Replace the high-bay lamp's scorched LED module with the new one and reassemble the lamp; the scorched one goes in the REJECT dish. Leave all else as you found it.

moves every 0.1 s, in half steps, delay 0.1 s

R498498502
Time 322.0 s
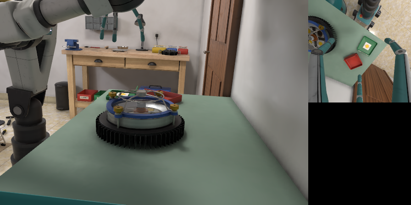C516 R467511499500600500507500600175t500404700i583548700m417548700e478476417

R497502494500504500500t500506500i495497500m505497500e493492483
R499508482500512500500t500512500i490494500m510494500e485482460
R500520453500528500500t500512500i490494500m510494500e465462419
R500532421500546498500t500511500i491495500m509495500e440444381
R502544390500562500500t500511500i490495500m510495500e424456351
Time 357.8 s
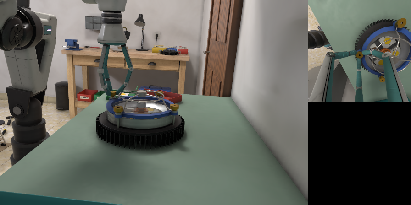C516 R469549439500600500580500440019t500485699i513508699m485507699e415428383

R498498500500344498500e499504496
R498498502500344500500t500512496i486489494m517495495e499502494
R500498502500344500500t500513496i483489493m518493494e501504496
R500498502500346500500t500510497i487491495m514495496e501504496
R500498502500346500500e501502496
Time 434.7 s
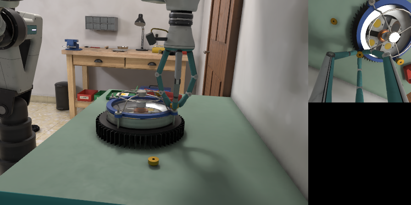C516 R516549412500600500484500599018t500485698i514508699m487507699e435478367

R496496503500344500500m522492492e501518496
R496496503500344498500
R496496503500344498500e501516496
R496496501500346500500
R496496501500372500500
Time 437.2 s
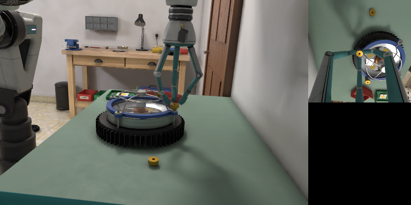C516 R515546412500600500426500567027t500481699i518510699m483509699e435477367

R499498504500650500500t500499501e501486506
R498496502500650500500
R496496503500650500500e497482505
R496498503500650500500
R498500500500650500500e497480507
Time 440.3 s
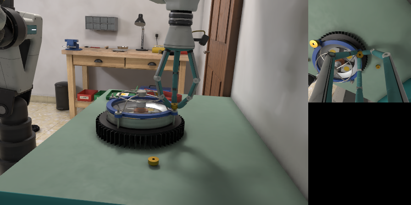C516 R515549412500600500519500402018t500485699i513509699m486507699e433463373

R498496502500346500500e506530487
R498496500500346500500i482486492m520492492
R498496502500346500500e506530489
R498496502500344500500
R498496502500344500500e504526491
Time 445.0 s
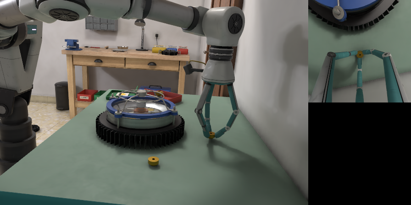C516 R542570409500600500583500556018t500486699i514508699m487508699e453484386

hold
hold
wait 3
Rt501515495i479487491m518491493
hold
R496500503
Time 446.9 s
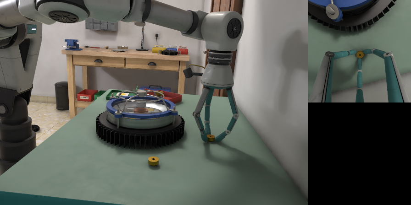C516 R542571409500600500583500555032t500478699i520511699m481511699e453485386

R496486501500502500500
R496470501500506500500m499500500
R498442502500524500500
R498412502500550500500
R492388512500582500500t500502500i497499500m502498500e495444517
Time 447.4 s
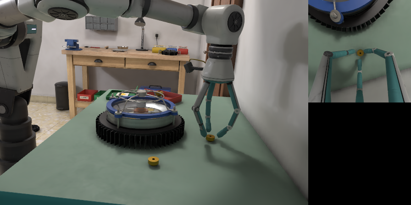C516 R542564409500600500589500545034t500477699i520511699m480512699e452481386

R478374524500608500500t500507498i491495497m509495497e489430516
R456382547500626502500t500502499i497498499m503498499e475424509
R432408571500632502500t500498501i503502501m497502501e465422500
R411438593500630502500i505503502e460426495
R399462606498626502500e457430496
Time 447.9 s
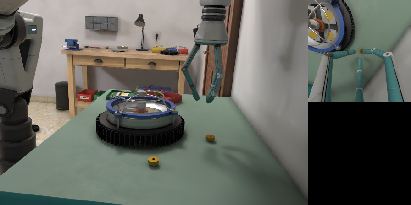C516 R533543419500600500593500463031t500478699i519511699m481511699e446465387

R392476613500624502500e462434503
R393482615500622502500e464432515
R398484610500614502500
R408484598500600502500
R426488576500578502500
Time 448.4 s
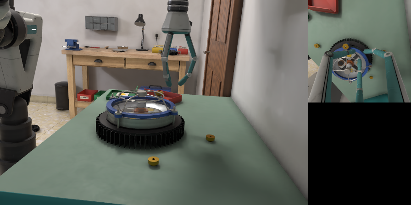C516 R511538444500600500529500404032t500478700i519511699m481511699e438450390

R450492552500554500500
R471494530500532500500
hold
hold
hold
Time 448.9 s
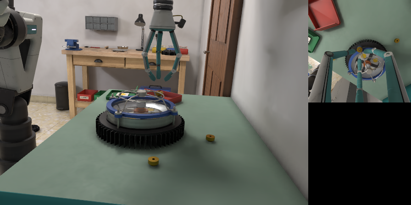C516 R506538449500600500510500400032t500478700i519511699m481511699e435446392

R498498502
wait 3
R498514502500518500500e503500504
R500532502502532500500e505500507
R500550502500538500500
R500556502500532500500
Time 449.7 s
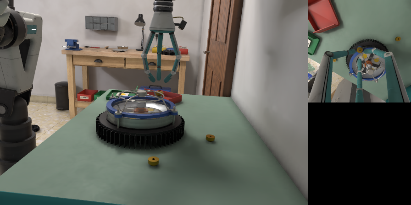C516 R506542449500600500497500400032t500478700i519511699m481511699e436445393

R498550502500520500500
R497538505t500503500i498499500m502499500
R496520503t500505500i496498500m504498500
Rt500505500i496498500
Rt500505500i496498500m504498500
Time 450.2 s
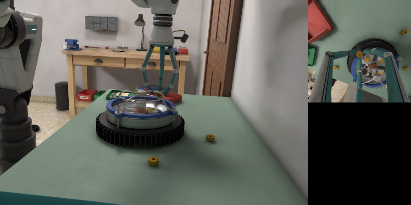C516 R506550449500600501488500401024t500482700i516509699m484509699e438447394

Rt500504500i496497500m504498500
Rt500501500i501500500m504498500
Rt500506498i492495497m507496498
Rt500513495i484491493m514492494
Ri484491494m513492494
R498498502i486491495
Rt500511496
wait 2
R498498502500452500500
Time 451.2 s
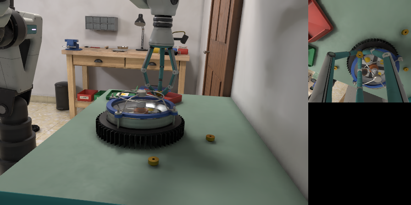C516 R506550449500600501488500401019t500485699i514509699m487508699e438447394

R498496502500402498500e509532474
R498498502500362498500
R498496502500350498500i487489495m513492495e512546465
R498496502500346500500
R498498500500346500500i489488495m515494495e513546471
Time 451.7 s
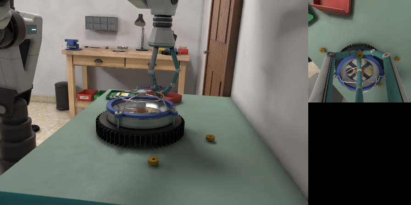C516 R506550449500600500567500426019t500485699i513510699m486508699e440455388

R498496502500346500500t500513496i487487494m516492494
R498496502500346498500t500511497i489489495m514493495e510540478
R498496502500344500500
R498496502500344500500e509538482
R498496502500344500500t500512496i487488494m514492494
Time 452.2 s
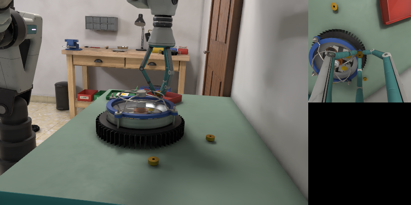C516 R506550449500600500596500528019t500485699i514509699m486508699e443463383

R496496503500346498500t500514495i485487493m516491493e507534484
R496498503500346498500t500512496i488489495m513493495
R496496503500346500500e508530490
R498496502500344500500
R498496502500344500500i488488494m514492494e506532489
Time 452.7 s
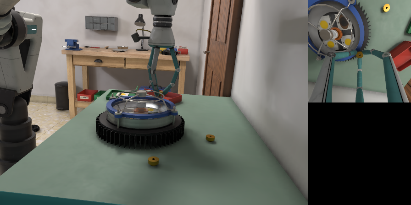C516 R506550449500600500518500598019t500485699i514508699m486508699e444470381

R498496502500344498500t500514496i485487494m516491494
R496498503500346498500t500512496i487488494m514492494e507528493
R498496502500346498500i489489495m513493495
R498496502500346500500e505524495
R498496502500344500500
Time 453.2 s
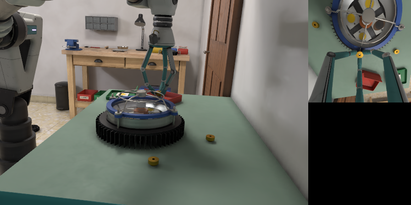C516 R506550449500600500420500560019t500485699i514508699m487508699e446476379

R498496502500344498500e505526495
R498496500500344498500
R496496501500352498500e503520495
R498498500500394500500
R498496502500442500500t500511497m512492495
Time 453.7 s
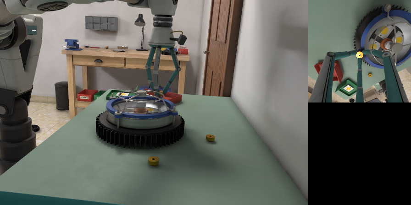C516 R506550449500600500410500456019t500485699i514508699m487508699e447480379

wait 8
Rt500506499i494494498m506496498
Rt500499500i500500501m500500501
Ri501500500m499500500
Rt500498499i501500499m499501499
Rt500498500i502501499m499501499
Rt500498500m498501500
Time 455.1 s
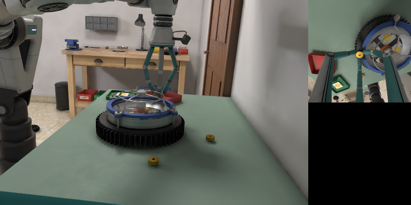C516 R506550449500600500412500452025t500481699i517510699m484510699e447480379

hold
Rt500499500i501500500
R498494502500510500500t500499500
R498488502500530500500t500499500
R498484502500562500500m499500500
R498482502500598500500e496480501
R496484503500626500500e494476503
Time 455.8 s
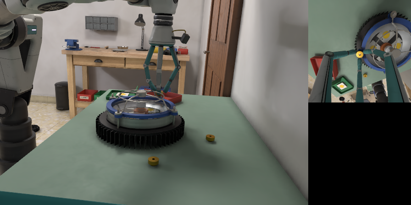C516 R506548449500600501404500471028t500480699i518510699m483510699e446479379

R498488502500642500500e495470507
R496492503500648500500e492474503
R498496502500650500500e495474507
R496496503500650502500
R498498502500650502500e495480505
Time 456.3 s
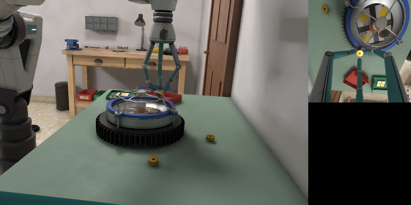C516 R506547449500600500425500566028t500480699i518510699m482510699e445473380

R498498502500650502500
R498498502500650500500e493474507
R498498502498650500500
R498496502498650500500e492468512
R498496502500650502500
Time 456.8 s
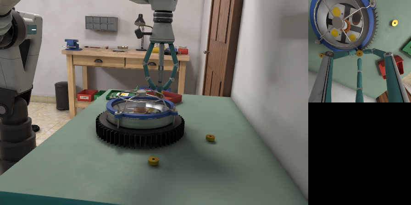C516 R506547449500600500523500597028t500480699i518510699m482510699e443467382

R498496500500650500500e490468510
R496498503500650500500
R496498503500650500500e490466514
R497498505500650500500
R498498500500650500500e487462517
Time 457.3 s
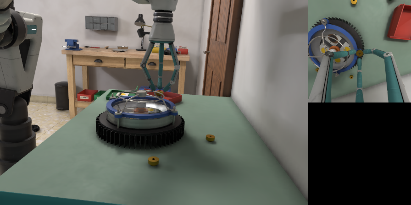C516 R506547449500600500599500515028t500480699i518510699m482510699e441460385

R498498500500650500500
R498498502500650500500e488460525
R498500502500650500500
R498504502500650500500e489460528
R498510502500650500500
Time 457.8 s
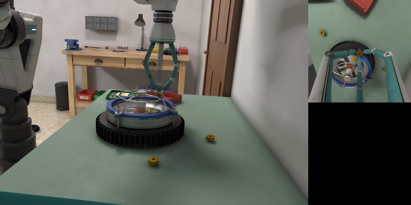C516 R506547449500600500568500427028t500480699i518510699m482510699e439451390

R498514502500650500500e492462536
R498512502500624500500t500504500i497498500m504498500e494470532
R498506502500578500500e496480521
Rt500504500i497498500
Rt500500501i500501500m500500501
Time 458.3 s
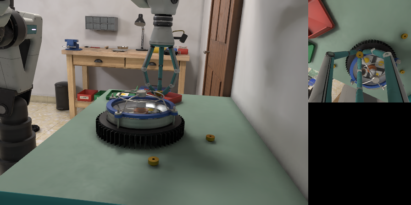C516 R506549449500600500489500401022t500483699i516509699m485509699e437445396

Rt500505498i492496497m508495497
Rt500512496i485492495m515491494
Rt500516494i480489492m521488491
Rt500514495
R496498503500474500500
R496498501500426500500m520488492
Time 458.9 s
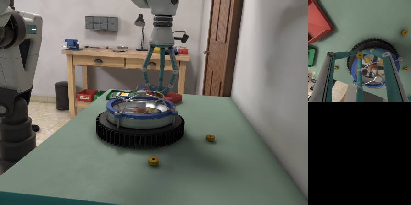C516 R506550449500600500490500401018t500486698i514507698m486509699e438445396

R496498501500382500500e514542465
R498498500500356500500
R498496502500348498500e514548465
R498498500500346498500
R498496500500346498500e513548469
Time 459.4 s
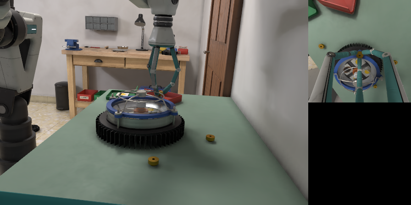C516 R506550449500600500575500434018t500486698i513507698m486508699e440454389

R498496500500346500500e511544474
R500496502500346500500
R500496502500344500500e511540480
R500496502500344500500i481492493
R500496502500344500500e509536484
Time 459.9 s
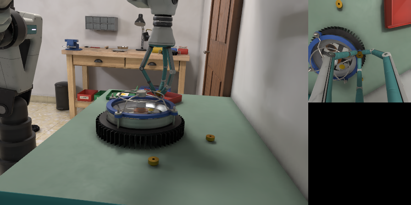C516 R506550449500600500592500538018t500485698i513507698m486507699e442463384

R500498502500346500500
R500496502502346498500e508532486
R500496502502346498500
R501496504500344498500e506530489
R501496504500344498500
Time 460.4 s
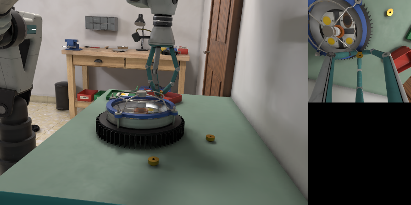C516 R506550449500600500495500600018t500485698i514507698m486508699e444470381

R501496504500344498500e511530496
R499496504500346500500
R499496504500346500500i481490493m521490492e505526493
R499498506500346498500
R499496504500344498500e505526493
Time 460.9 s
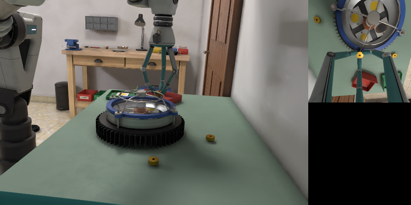C516 R506550449500600500409500541018t500485698i514507699m486508699e445475380

R497496505500344498500
R497496505500344498500e505526495
R497498505500372500500
R497496505500418500500
hold
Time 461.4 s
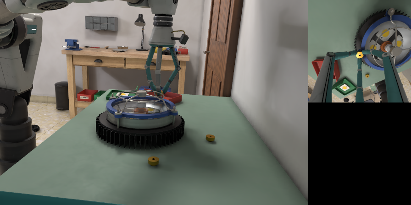C516 R506550449500600500410500456018t500485698i514507699m486508699e447480379

Rt500513496i480491492
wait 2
Rt500510497i485493494m515492494
Rt500503499i495498498m505497498
Rt500499500i501500500m499500500
Rt500499500i501501500m499501500
Rt500498500i501501500m499501500
Ri501501500m498501500
R498498502500504500500
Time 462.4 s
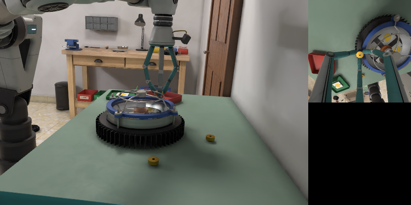C516 R506549449500600500412500452024t500482699i517508699m484509699e447480379

R498492500500520500500
R498486500500542500500e496486501
R498482500500580500500e494478501
R498482502500614500500t500499500e492472503
R498486502500638500500t500498500i500501500e492474503
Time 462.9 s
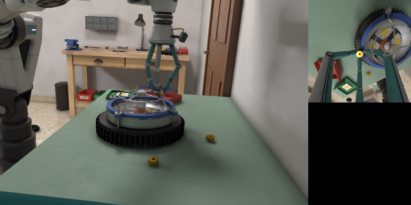C516 R506547449500600500401500488025t500482699i517509699m483510699e446477379

R498490502500646500500i501501500m499500500e495476505
R498496502500650502500t500498500e495478505
R498496502500650502500t500499500
R496496503500650502500t500499501e496474509
R496498503498650500500i500501500
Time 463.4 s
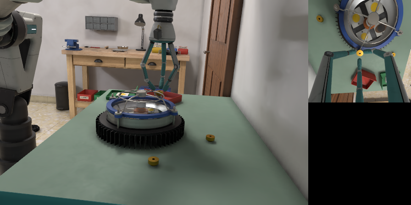C516 R506546449500600501441499581028t500479699i518510699m482510699e444471380

R498498502498650500500
R498498502500650500500e491474506
R498496502500650500500
R498498502500650500500e490468510
R498498502500650502500
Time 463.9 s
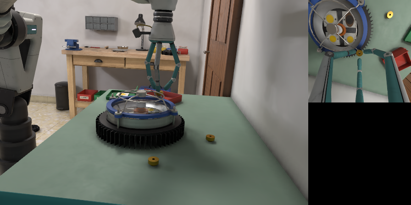C516 R506546449500600500544500590029t500479700i518511699m482510699e443465382

R498498502500650502500e490468512
R496498503500650502500
R496496503500650500500e489464516
R496498503500650500500
R498498500500648500500e490462522
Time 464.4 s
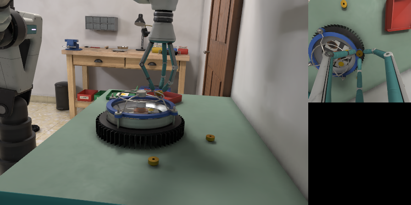C516 R506546449500600500600500504029t500479700i518511699m482510699e441458386

R498498502500648500500
R498498502500650500500e489460526
R498502502500650500500
R498506502500650500500
R498512500500650502500e499486514
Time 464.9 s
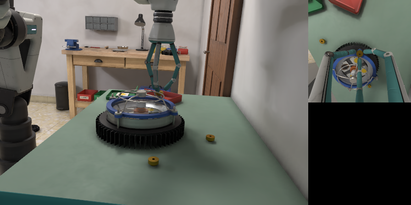C516 R506547449500600501551500414029t500479700i518511699m482510699e438450391

R498514502498642502500t500503500i499499500m502499500
R498512502500602500500t500505500i497498500m504498500
R498506502500556500500t500505500m504498500
Rt500505500i497498500m504498500
Rt500501500i497498501m499500500
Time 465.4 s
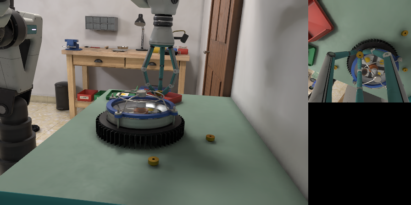C516 R506549449500600501487501401022t500484700i516509699m485509700e438447394

R498498500t500504499i496498499m504497499
Rt500510496i489494495m512492495
Rt500513495i486493494m516491494
R498498502498492500500
R498496502498450498500
R498496500500402498500t500513496i485492495m517491494e512532477
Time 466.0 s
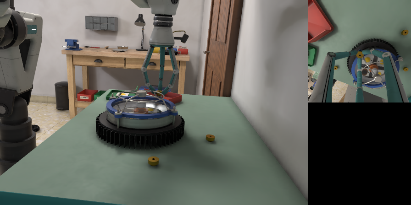C516 R506550449500600500494500400019t500485699i514509699m486508699e438448393

R498496500500366498500t500511496i487492495m515492494
R498496500500352500500i487489495m517493494
R498496500500346500500t500514496i486488494m520494493e515548469
R498496500500346500500t500515495i484487493m522493492
R500496502502344498500t500516494i483487492m523493491e512542475
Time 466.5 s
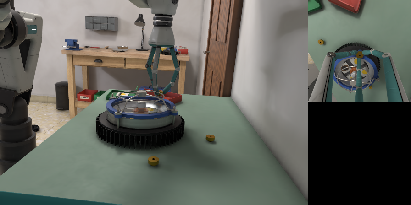C516 R506549449499600500582500443018t500485699i514508699m486507699e441457387

R500496502502346498500m522492492
R500496502500344498500e511540480
R501496504500346498500
R501496504500344500500e510536486
R501496504500346500500
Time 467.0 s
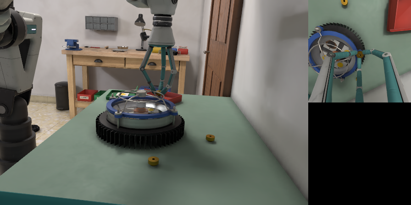C516 R506550449500600500582500558018t500485699i514508699m486507699e443465383

R499496504500344500500t500516495m521493492e510534490
R499496506500344498500
R499496506500344498500e508532490
R499496506500346498500
R497496505500346500500e507528493
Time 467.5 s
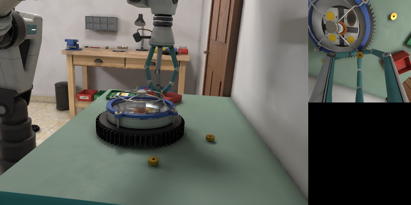C516 R506550449500600500485500599018t500485699i514508699m487507699e444471380

R497496505500346500500i481487492m521493492
R497496505500344500500e507526495
R497496505500344500500
R497496505500344500500e506524491
R496496503500344498500
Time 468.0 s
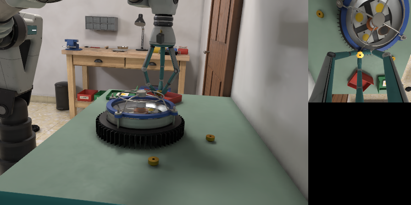C516 R506550449500600500408500540018t500485699i515508699m487507699e446477379

R496496503500344498500e503522493
R496496503500354498500
R496496501500394500500
R496496501
hold
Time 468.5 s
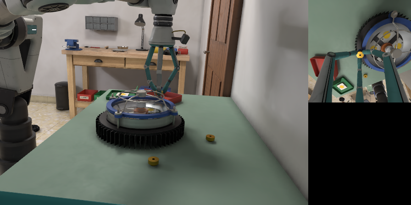C516 R506549449500600500411500454018t500486699i515508699m487508699e447481379

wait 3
Rt500508498i490493496m511496497
Rt500501500i500500501m500500501
Rt500499500i501500500m499501500
Rt500499500i502501500
Rt500499499m499501499
Rt500499499i502501499m499501499
Ri501501500m499501500
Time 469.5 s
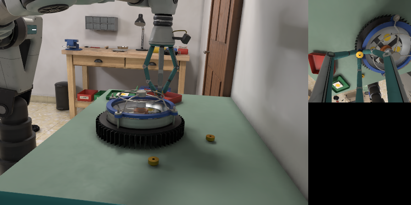C516 R506549449500600500412500452025t500482699i517509699m484509699e447481378

Rt500499500
R498494502500510500500
R498488502500528500500
R498484502500560500500t500499500m499501500e496486501
R498482502500598500500e494476503
R498484502500628500500e495472505
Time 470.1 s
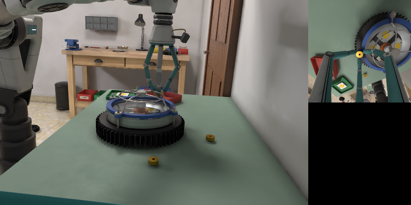C516 R506548449500600501404500471027t500480699i518510699m483510699e446479379

R496488503500644500500t500499500e495474505
R498492502500648500500i500501500e495476505
R498496502500650502500e495478505
R496496503500650502500
R498498502500650502500e495476507
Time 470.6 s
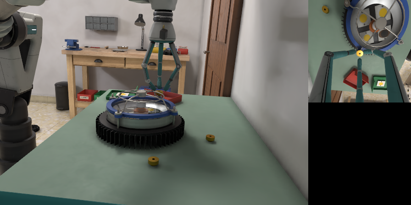C516 R506546449500600501425500567028t500479699i518511699m482510699e445473380

R498498502500650500500
R498496502498650500500e493474507
R496498503500650500500e496474511
R498498502500650502500
R498498502500650502500e492472510
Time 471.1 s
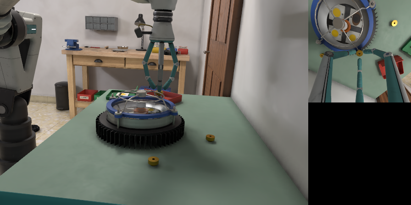C516 R506546449500600500534500594028t500479699i518511699m482510699e443467382

R496496503500650500500
R498498502500648500500e492468514
R498498502500648500500
R498498502500650500500e491464518
R496498503500650502500
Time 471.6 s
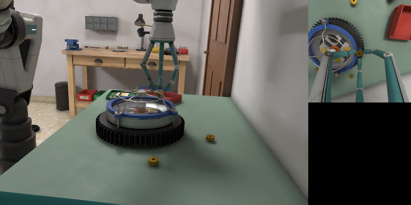C516 R506546449500600500597500526028t500479699i518511699m482510699e441460385

R498496502500650500500e490462522
R498496502500650500500
R498498502500650500500e488460525
R496504503500650500500
R498510502500650500500e492462532
